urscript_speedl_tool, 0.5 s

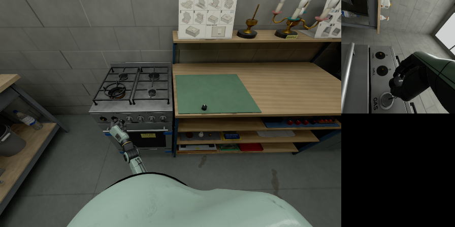R -346 701 493, -6 29 96, -80 -58 13, 26, tips 20 33 148, 31 78 150, 8 78 150, -14 52 67. Base. Head -29 50. Camera 1531, 0 77 64, 100 0 0

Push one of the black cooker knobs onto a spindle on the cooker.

speedl(in_tool([0.116, 0.061, 0.017, -0.23, -0.29, -0.01]), a=5)
rq_move(232)
set_thumb([0.000, 0.000, 0.000])
set_index([0.000, 0.000, 0.000])
set_middle([0.000, 0.000, 0.000])
set_ring([0.000, 0.000, 0.000])
set_base([0.000, 0.000, 0.000])
set_head([0.00, 0.00])
